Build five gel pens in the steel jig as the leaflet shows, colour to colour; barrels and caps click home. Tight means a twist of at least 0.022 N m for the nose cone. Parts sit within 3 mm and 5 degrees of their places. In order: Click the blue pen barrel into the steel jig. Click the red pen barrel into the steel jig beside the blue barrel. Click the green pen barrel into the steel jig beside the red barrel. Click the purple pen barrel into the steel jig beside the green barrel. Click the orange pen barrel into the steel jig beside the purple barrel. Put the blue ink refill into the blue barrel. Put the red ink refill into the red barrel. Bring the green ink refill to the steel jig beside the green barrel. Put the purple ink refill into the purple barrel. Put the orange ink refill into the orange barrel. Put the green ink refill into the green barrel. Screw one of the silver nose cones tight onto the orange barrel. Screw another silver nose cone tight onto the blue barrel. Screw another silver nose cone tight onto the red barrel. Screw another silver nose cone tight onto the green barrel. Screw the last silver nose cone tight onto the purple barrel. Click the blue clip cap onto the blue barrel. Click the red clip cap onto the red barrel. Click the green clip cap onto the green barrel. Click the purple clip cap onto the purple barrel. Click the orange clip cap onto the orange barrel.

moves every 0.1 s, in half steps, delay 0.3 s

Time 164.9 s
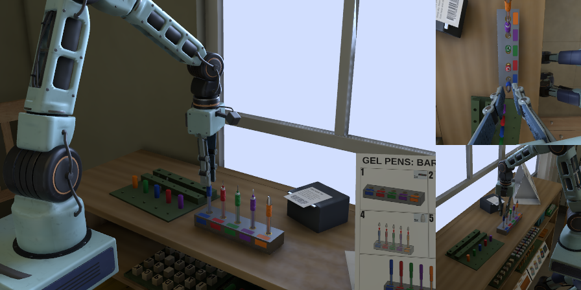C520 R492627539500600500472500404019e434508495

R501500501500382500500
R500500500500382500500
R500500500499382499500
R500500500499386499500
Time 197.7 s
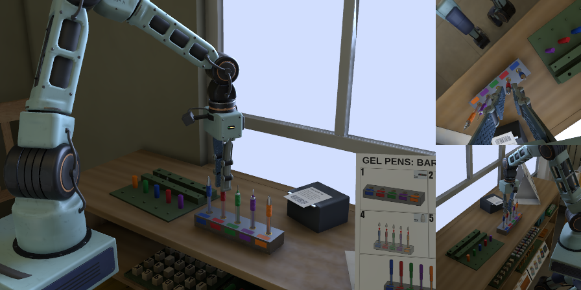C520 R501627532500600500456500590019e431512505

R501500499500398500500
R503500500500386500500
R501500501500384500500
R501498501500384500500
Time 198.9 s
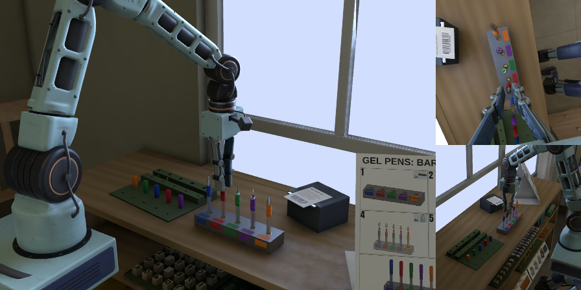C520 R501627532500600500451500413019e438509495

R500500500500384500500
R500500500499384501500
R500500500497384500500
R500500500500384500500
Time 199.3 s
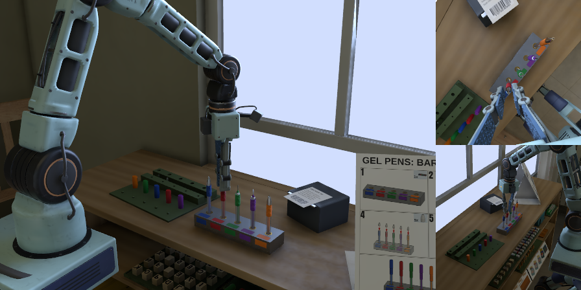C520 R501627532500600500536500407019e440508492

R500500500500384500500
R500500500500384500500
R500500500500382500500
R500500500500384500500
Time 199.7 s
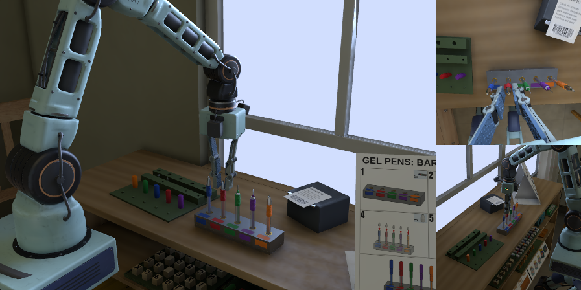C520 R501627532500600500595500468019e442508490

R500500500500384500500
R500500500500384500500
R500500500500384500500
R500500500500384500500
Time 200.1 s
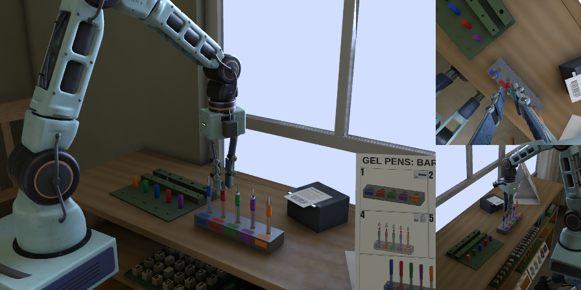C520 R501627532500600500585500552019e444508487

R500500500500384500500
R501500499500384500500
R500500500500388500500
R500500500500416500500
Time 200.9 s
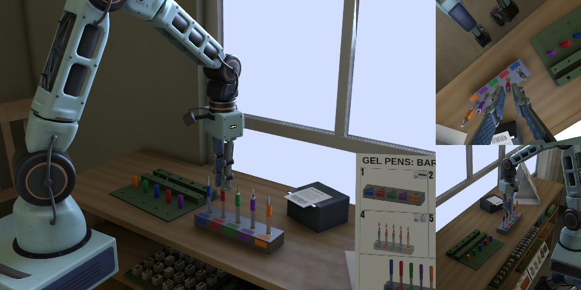C520 R501627532500600500447500585019e448508482

hold
R499500501
hold
R500500500500500500481
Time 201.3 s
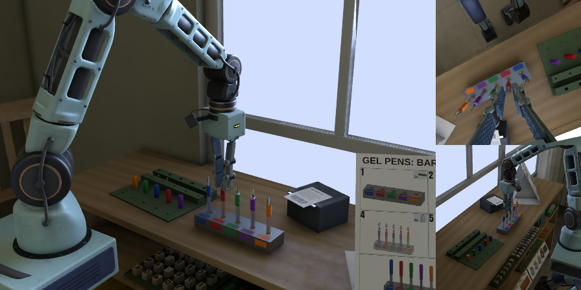C520 R502627532500600500434500575019e451509478

hold
hold
hold
hold
hold
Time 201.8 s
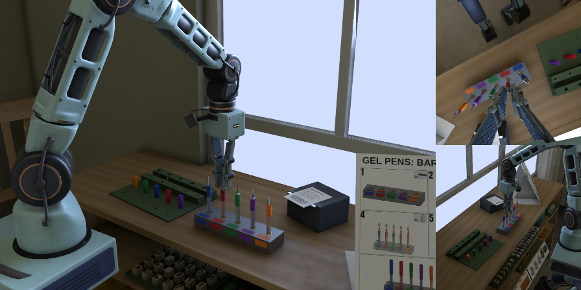C520 R501627532500600500434500575010e451509478

R500500500500514500500
R500500500500536500500
R500500500500566500500
R500500500500594500500
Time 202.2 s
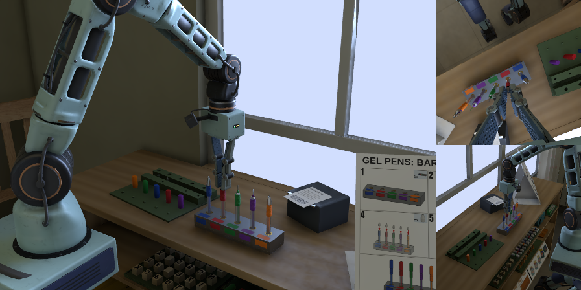C520 R501627532500600500435500576010e451509478

R500500500500610500500
R500500500500614500500
R500500500500614500500
R500500500500616500500
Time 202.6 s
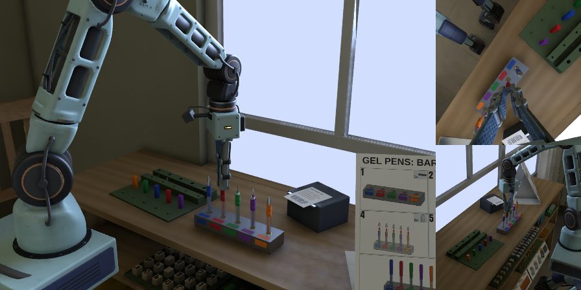C520 R501627532500600500486500599010e450509480

R500500500500618500500
R500500500500618500500
R500500500500618500500
R501500501501616499500
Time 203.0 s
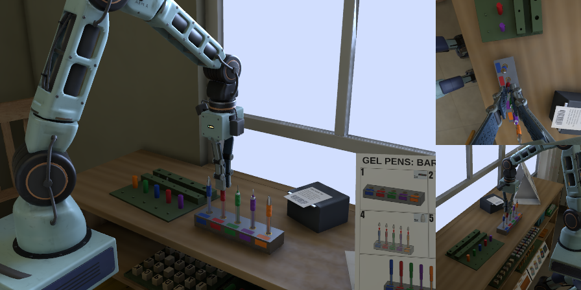C520 R501627532500600500566500575010e448508482

R501500501501616499500
R500500500500616500500
R500500500500616500500
R500500500501616499500
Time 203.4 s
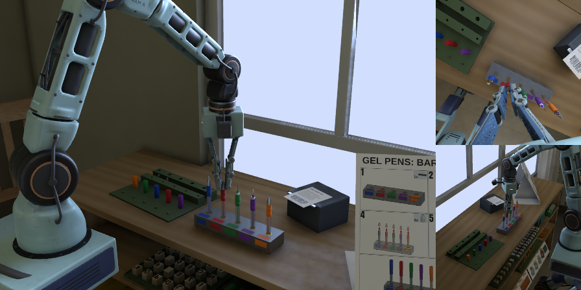C520 R501627532500600500600500497010e446508485

R500500500501616499500
R500500500500614500500
R500500500500616500500
R500500500500618500500
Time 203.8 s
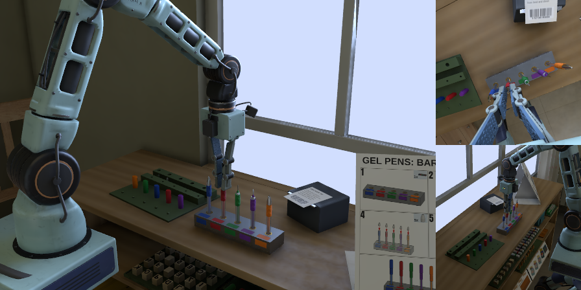C520 R501627532500600500562500422010e444508487

R501500499500616500500
R500500500501618499500
R500500500501618499500
R500500500500618500500
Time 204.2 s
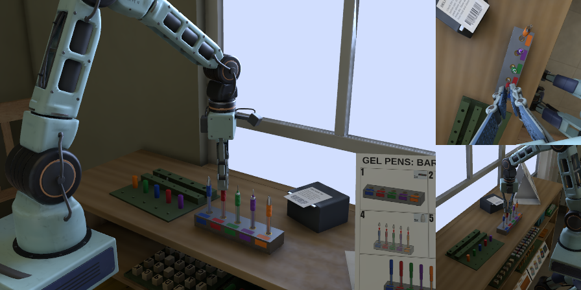C520 R501627532500600500481499402010e442508490

R500500500500618500500
R500500500501618499500
R500500500501614499500
R500500500500616500500
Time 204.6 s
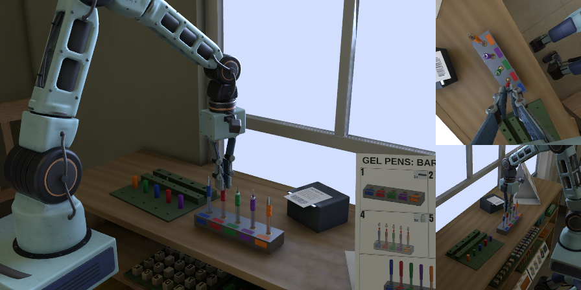C520 R501627532500600499412499453010e440509493

R500500500500616500500
R500500500500616500500e492502509
R500500500500594500500
R500500500500552500500
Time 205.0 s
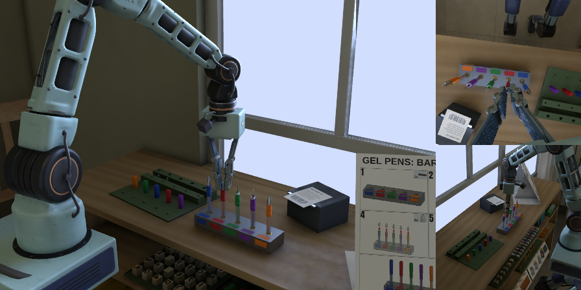C520 R501627532500600500407500537010e438509496

R500500500499524499500
R500500500499514499500
R500500500500514500500e490502513
R500500500500514500500e485504522
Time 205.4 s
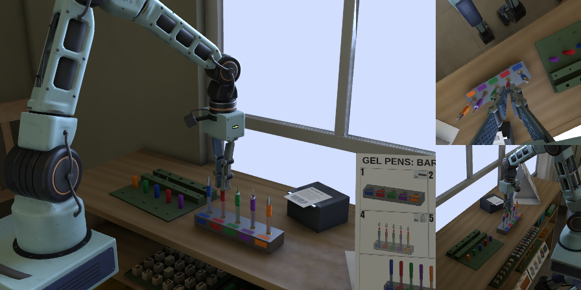C520 R501627532500600500441500581010e436510498

R500500500500514500500e481506526
R500500500500512500500e481508529
R500500500500510500500e484508523
R500500500499508499500e489504514
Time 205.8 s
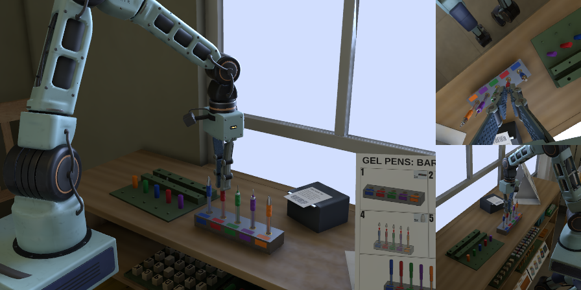C520 R501627532500600500450500587010e435510500

Re496502504
R501500499500500500500
hold
hold
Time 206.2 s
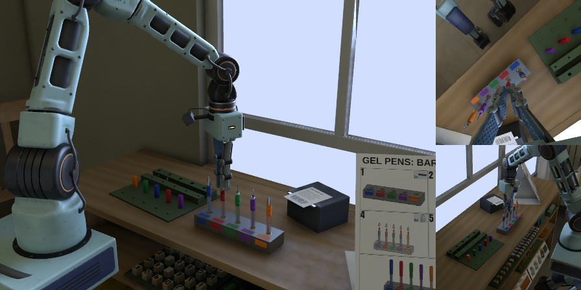C520 R501627532500600499456500590010e432512505

R500500500
R500500500500500500510
R500500500500500500509
hold
hold
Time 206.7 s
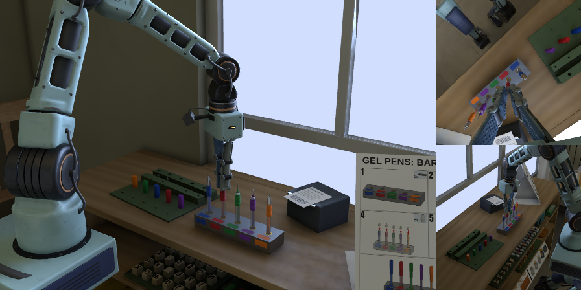C520 R501627532500600500456500590010e432512505

R500500500500492500500
R500500500500472500500e493502507
R500500500500446500500
R499500501500414500500
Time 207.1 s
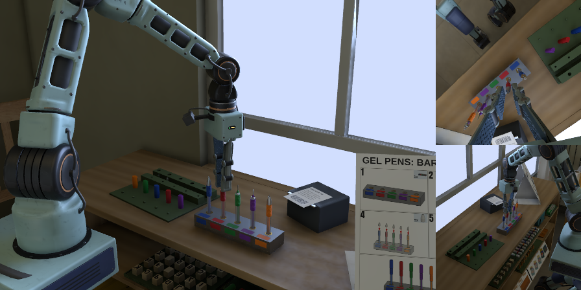C520 R501627532500600500456500590019e432512505

R500500500500394500500
R500498500500388500500
R500500500500386500500
R500500500501384499500
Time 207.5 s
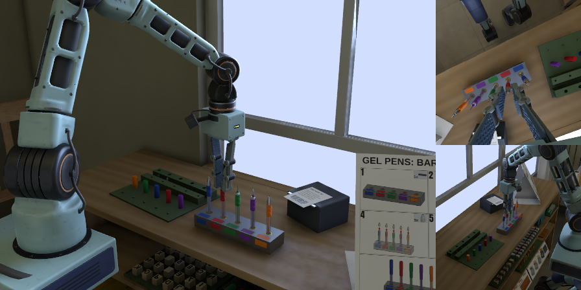C520 R501628532500600500425500566019e432511504

R499500499500386500500
R499498499500386500500
R500500500500388500500
R500500500500384500500
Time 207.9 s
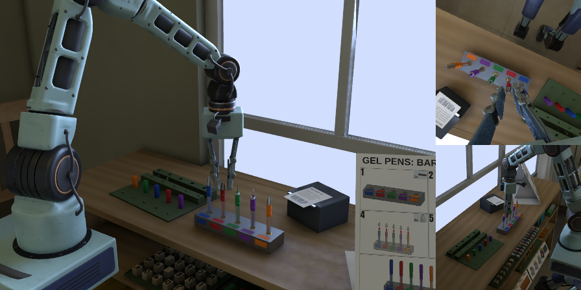C520 R501627532500600500401500487019e435510499

R500500500500384500500
R500500500500386500500
R500500500499386501500
R500500500499384501500
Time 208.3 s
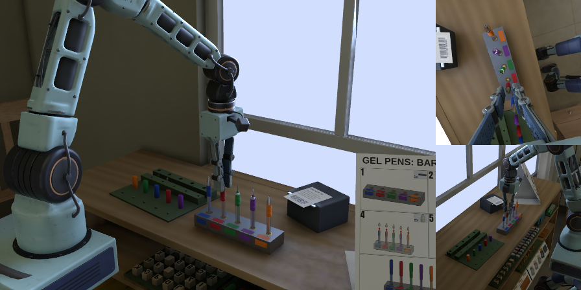C520 R501627532500600500445500416019e438509495

R500500500500386500500
R500500500500386500500
R500500500500384500500
R501500501500386500500
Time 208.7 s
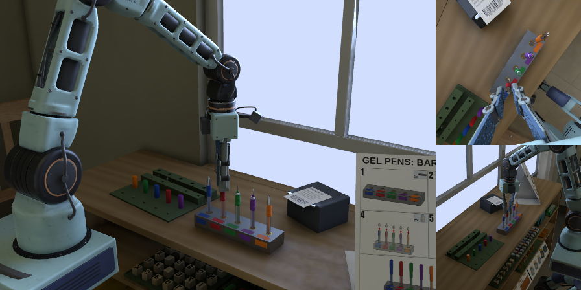C520 R501627532500600500528500404019e440508492

R500498500500384500500
R500500500500386500500
R500500500500386500500
R500500500500386500500
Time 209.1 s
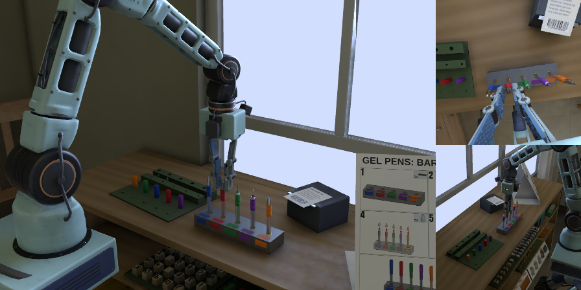C520 R501627532500600500591500459019e442508489

R500500500500384500500
R500500500500386500500
R500500500500386500500
R500500500500386500500
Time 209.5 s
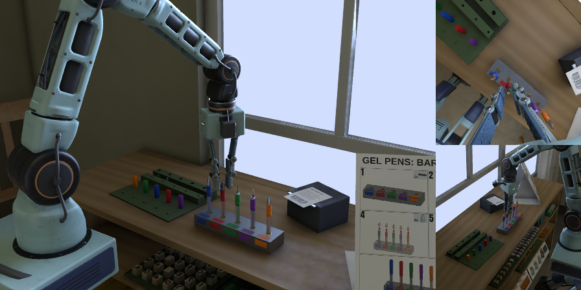C520 R501627532500600500591500542019e444508487

R500500500500386500500
R500500500500384500500
R500500500500394500500
R500500500500416500500
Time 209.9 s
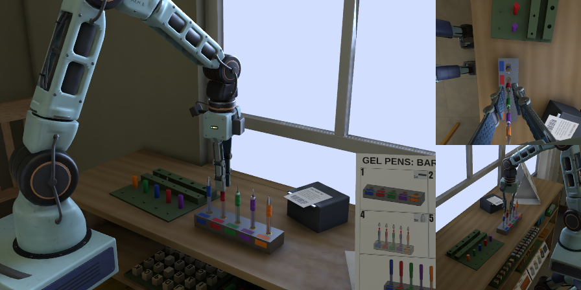C520 R501627532500600500528500596019e446508485

R500500500500440500500
R500500500500470500500
hold
hold
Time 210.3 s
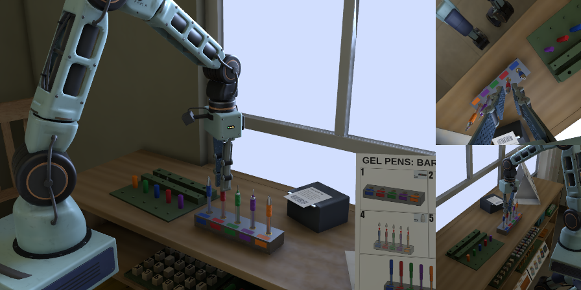C520 R501627532500600500453500588019e447508482

R500500500500500500481
hold
hold
hold
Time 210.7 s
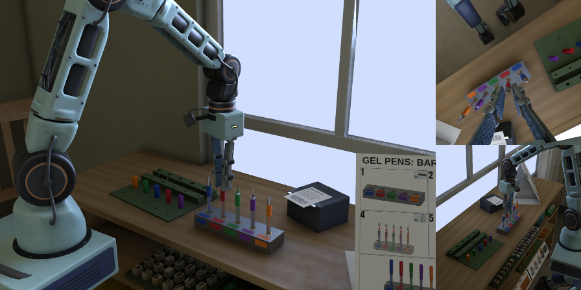C520 R501627532500600500442500581019e448508482

hold
hold
R500500500500502500500
R500500500500522500500
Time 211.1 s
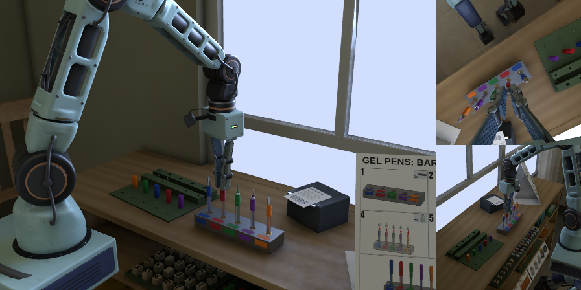C520 R501627532500600500441500581010e448508482

R500500500500550500500
R500500500500578500500
R500500500500600500500
R500500500500612500500
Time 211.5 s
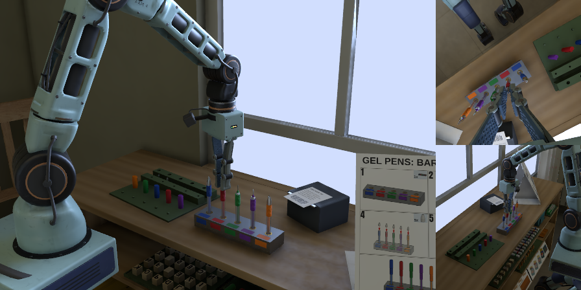C520 R501627532500600500447500585010e447508482

R500500500500616500500
R500500500499618499500
R500500500499616499500
R500500500500616500500
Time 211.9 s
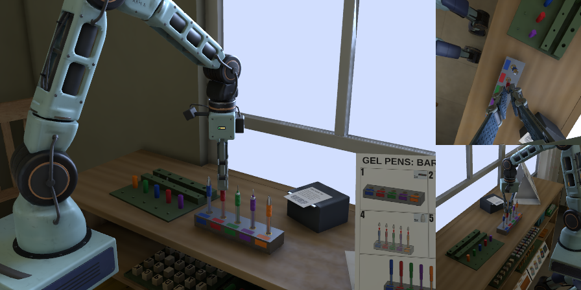C520 R501627532500600500513500599010e446508484

R501500499500616500500
R501500499500616500500
R500500500500616500500
R500500500500616500500
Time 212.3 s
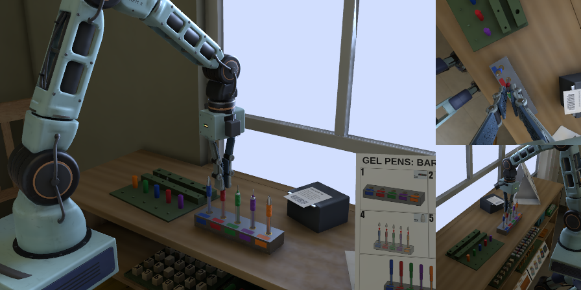C520 R501627532500600500585500553010e444508486

R500500500500616500500
R500500500500594500500
R500500500500562500500
R500500500500542500500
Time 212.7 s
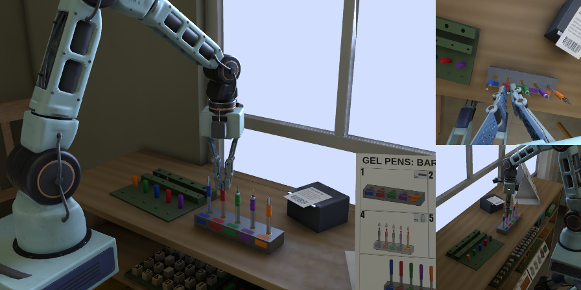C520 R501627532500600500595500469010e442508489

R500502500500538500500
R500502500500538500500
R500502500500540500500
R500502500500560500500
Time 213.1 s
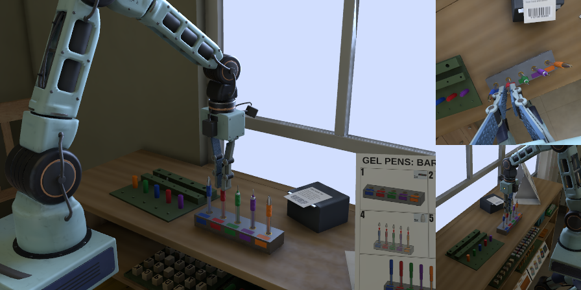C520 R501627532500600500566500425010e441508490

R500502500500590500500
R500502500500588500500
R500502500500560500500
R500502500500544500500
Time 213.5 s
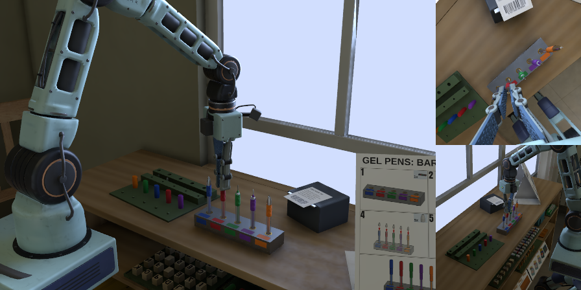C520 R501627532500600500536500407010e440508491

R500502500500538500500
R500502500500538500500
R500502500500540500500
R500502500500562500500
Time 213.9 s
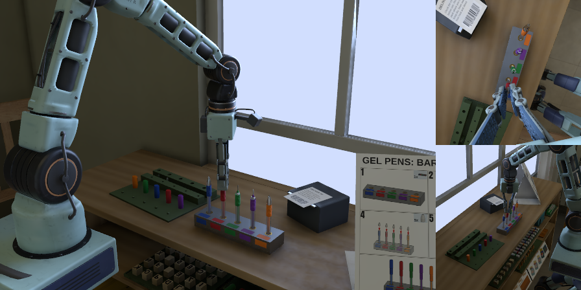C520 R501627532500600500485500401010e439509493

R500502500500592500500
R501502501500610500500
R501502501500614500500
R500502500500590500500
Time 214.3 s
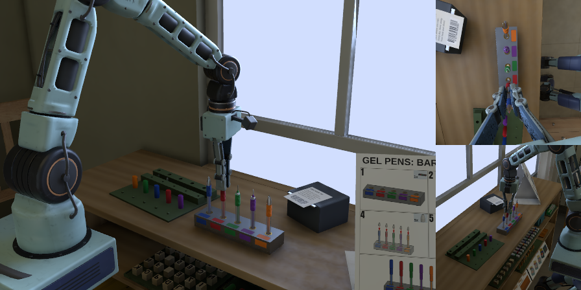C520 R501627532500600500451500413010e439509494

R500502500500554500500e489502514
R500502500500532500500
R500502500500526500500
R500502500500526500500
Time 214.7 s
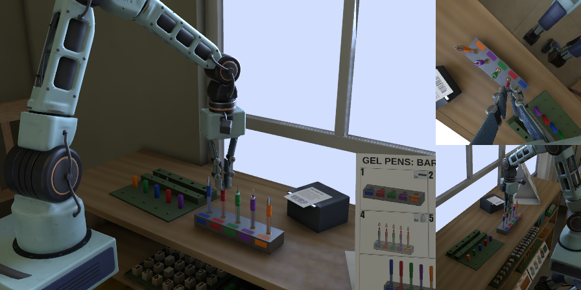C520 R501627532500600500404500471010e437509497

R500502500500526500500
R500502500499532499500
R500502500500540500500
R500502500500540500500
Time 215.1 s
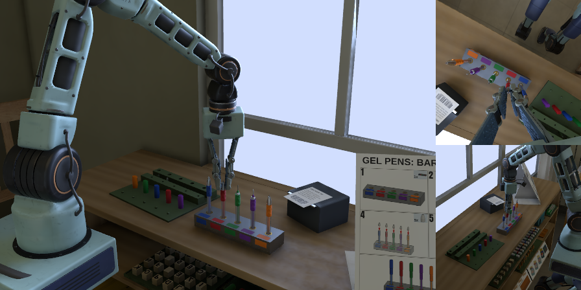C520 R501627532500600500400500494010e435510499

R500502500500534500500
R500502500500530500500
R500502500500528500500
R500502500499522499500
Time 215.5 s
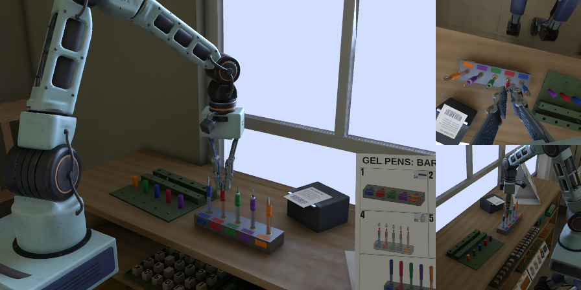C520 R501627532500600500402500521010e435510500

R500502500499514499500
R500502500500510500500
R500500500500498500500
hold
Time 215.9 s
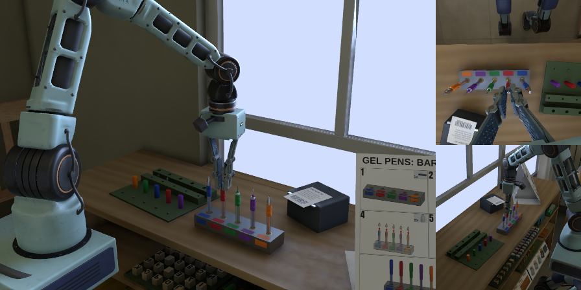C520 R501627532500600500409500541010e434510502

hold
hold
hold
R500502500500506500500
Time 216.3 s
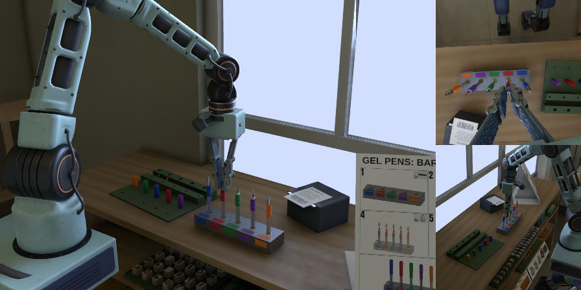C520 R501627532500600500409500542010e433510502

R500502500500514500500
R500502500500518500500
R500504500500518500500
R500504500500512500500
hold
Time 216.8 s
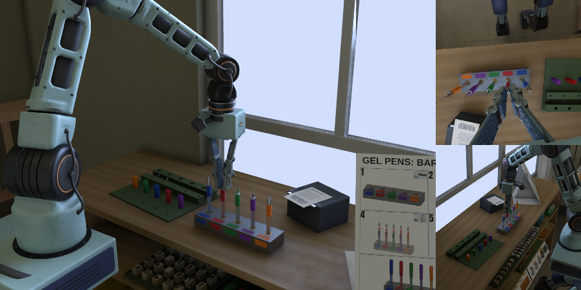C520 R501627532500600500411500546010e433511502

hold
R500500500
hold
hold
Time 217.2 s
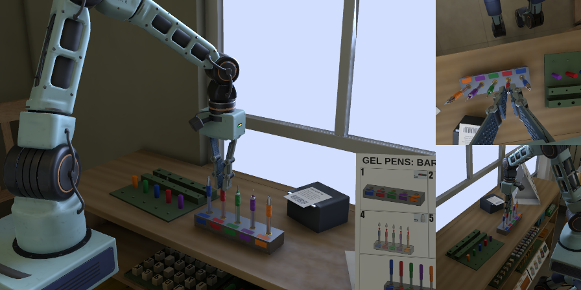C520 R501627532500600500416500554010e433511502

hold
R500500500500500500510
hold
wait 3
R500492500
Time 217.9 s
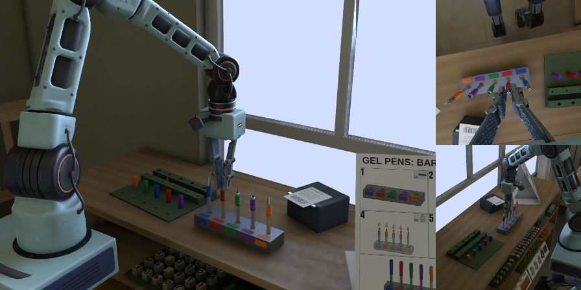C520 R501627532500600500416500554017e433511502

R500480500
R499462501
R493446507
R481448526500494500500
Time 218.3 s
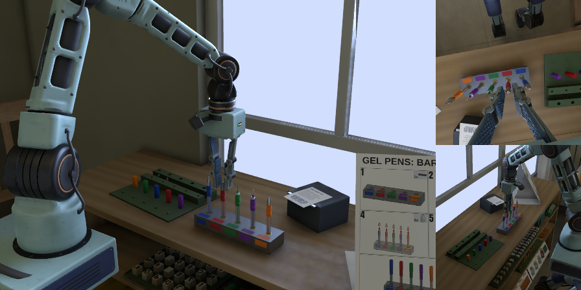C520 R501626532500600500416500554020e433511502

R466464548500486500500
R448486566499472501500
R438500579499460501512
R437516584500450500500
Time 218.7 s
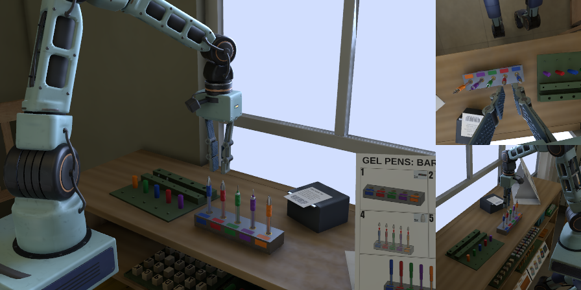C520 R498616536500600500414500551020e430508497

R440528581500446500500
R440536578500442500500
R440542578501438501500
R441544577501438501500
